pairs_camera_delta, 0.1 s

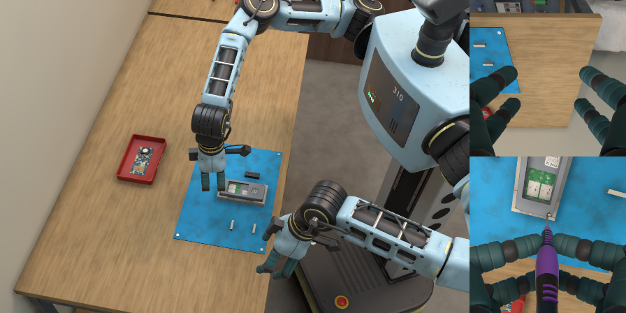R -53 58 1298, 0 61 79, 6 79 -61, 3, tips 18 -10 107, 19 9 108, -19 5 109, -19 -5 109. L 76 200 1060, -34 53 78, -19 77 -61, 58, tips 19 37 131, 19 -36 131, -19 -37 131, -19 36 131. Base. Camera 1135, 0 -62 -79

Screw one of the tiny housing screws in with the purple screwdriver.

R: position x=+1 y=+1 z=-6 rotation rx=-0.2 ry=-6.4 rz=-7.8 grip=-3 thumb thumb_x=+0 thumb_y=+10 thumb_z=-8 index index_x=+3 index_y=-15 index_z=-13 middle middle_x=+0 middle_y=-17 middle_z=-17 ring ring_x=+0 ring_y=+17 ring_z=-17 | L: position x=+0 y=+0 z=+0 grip=+1 thumb thumb_x=+0 thumb_y=+0 thumb_z=+0 index index_x=+0 index_y=+0 index_z=+0 middle middle_x=+0 middle_y=+0 middle_z=+0 ring ring_x=+0 ring_y=+0 ring_z=+0 | base forward=+0 left=+0 turn_left=+0.0
